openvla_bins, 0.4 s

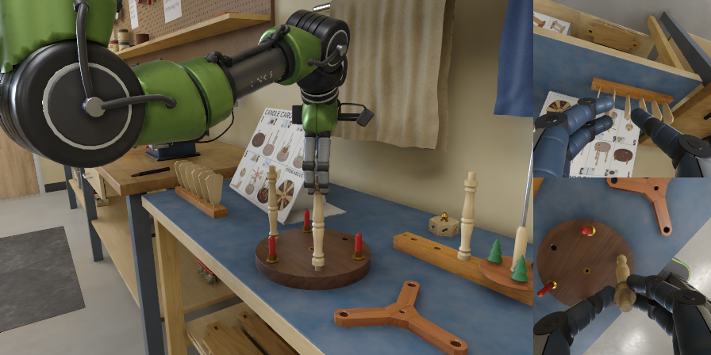R 89 11 667, 1 98 21, -25 21 -94, 11, tips 0 -14 144, 12 13 146, -12 15 146. L -324 -94 947, 36 74 57, -71 -18 68, 17, tips 0 18 146, 12 -17 146, -12 -17 146. Base. Camera 361, -3 -97 -24

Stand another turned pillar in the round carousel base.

128 135 130 128 128 128 0 128 128 128 128 128 128 128 128 128 128 128 128 128 128 128 36 128 128 128 128 128 128 128 128 128 128 128 128
